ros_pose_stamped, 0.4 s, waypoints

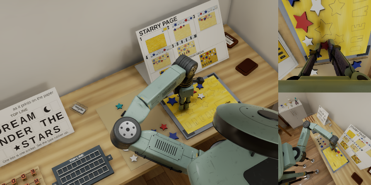R 608 -86 881, 0 0 -100, -98 19 0, 22. Base. Camera -101 448 2147, 54 -25 -80, -48 -88 -5
pose: {position: {x: 0.6081, y: -0.0860, z: 0.8809}, orientation: {x: -0.636, y: 0.772, z: 0.002, w: 0.000}}
gripper: {position: 0.0219}
base: {forward: 0.0000, left: 0.0000, turn_left: 0.000}

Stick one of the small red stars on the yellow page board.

pose: {position: {x: 0.6081, y: -0.0858, z: 0.8802}, orientation: {x: -0.639, y: 0.769, z: 0.001, w: 0.001}}
gripper: {position: 0.0371}
